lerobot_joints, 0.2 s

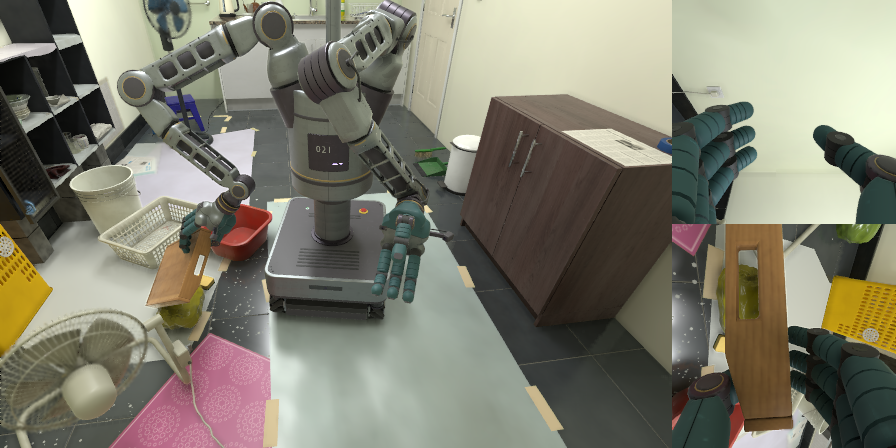R joints 72 88 17 118 20 -92 -22, 289 -539 410, 8 -68 -73, 27 -69 67, 3, tips 0 -17 232, 37 13 234, 0 14 234, -37 15 234. L joints -21 99 -48 117 11 -112 -146, 745 206 746, 98 -21 1, 0 1 100, 84, tips 0 58 232, 37 -55 235, 0 -55 235, -37 -55 235. Torso joints 9. Camera 1314 109 1287, -81 -6 -59, -8 100 1
{"right_j1.pos": 71.5, "right_j2.pos": 87.6, "right_j3.pos": 17.3, "right_j4.pos": 118.3, "right_j5.pos": 20.0, "right_j6.pos": -92.4, "right_j7.pos": -22.3, "right_grip.pos": 2, "right_thumb_x.pos": 0.0, "right_thumb_y.pos": -17.3, "right_thumb_z.pos": 231.7, "right_index_x.pos": 36.8, "right_index_y.pos": 13.3, "right_index_z.pos": 233.9, "right_middle_x.pos": 0.0, "right_middle_y.pos": 14.4, "right_middle_z.pos": 233.6, "right_ring_x.pos": -36.8, "right_ring_y.pos": 15.3, "right_ring_z.pos": 234.4, "left_j1.pos": -21.4, "left_j2.pos": 98.5, "left_j3.pos": -47.5, "left_j4.pos": 116.8, "left_j5.pos": 11.2, "left_j6.pos": -112.3, "left_j7.pos": -146.0, "left_grip.pos": 42, "left_thumb_x.pos": 0.0, "left_thumb_y.pos": 57.5, "left_thumb_z.pos": 231.7, "left_index_x.pos": 36.8, "left_index_y.pos": -54.6, "left_index_z.pos": 234.7, "left_middle_x.pos": 0.0, "left_middle_y.pos": -54.7, "left_middle_z.pos": 234.6, "left_ring_x.pos": -36.8, "left_ring_y.pos": -54.6, "left_ring_z.pos": 234.7, "t1.pos": 8.9}

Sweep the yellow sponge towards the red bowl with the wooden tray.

{"right_j1.pos": 71.0, "right_j2.pos": 89.2, "right_j3.pos": 19.1, "right_j4.pos": 119.5, "right_j5.pos": 22.0, "right_j6.pos": -93.8, "right_j7.pos": -21.2, "right_grip.pos": 0, "right_thumb_x.pos": 0.0, "right_thumb_y.pos": 3.4, "right_thumb_z.pos": 222.3, "right_index_x.pos": 36.9, "right_index_y.pos": 4.1, "right_index_z.pos": 231.2, "right_middle_x.pos": 0.0, "right_middle_y.pos": 4.3, "right_middle_z.pos": 229.5, "right_ring_x.pos": -36.9, "right_ring_y.pos": 2.5, "right_ring_z.pos": 229.9, "left_j1.pos": -21.3, "left_j2.pos": 98.6, "left_j3.pos": -47.5, "left_j4.pos": 116.7, "left_j5.pos": 11.2, "left_j6.pos": -112.4, "left_j7.pos": -146.1, "left_grip.pos": 42, "left_thumb_x.pos": 0.0, "left_thumb_y.pos": 57.5, "left_thumb_z.pos": 231.7, "left_index_x.pos": 36.8, "left_index_y.pos": -54.6, "left_index_z.pos": 234.7, "left_middle_x.pos": 0.0, "left_middle_y.pos": -54.7, "left_middle_z.pos": 234.6, "left_ring_x.pos": -36.8, "left_ring_y.pos": -54.6, "left_ring_z.pos": 234.7, "t1.pos": 9.4}
